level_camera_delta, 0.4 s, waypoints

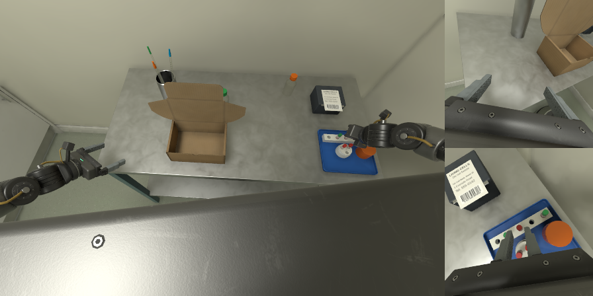R 530 734 401, 19 86 48, 93 0 -38, 24. L -422 718 310, 50 58 65, 81 -5 -58, 110. Base. Camera 818, 0 91 42, 100 0 0

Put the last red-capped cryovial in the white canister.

R506531515500498500500 L500500500
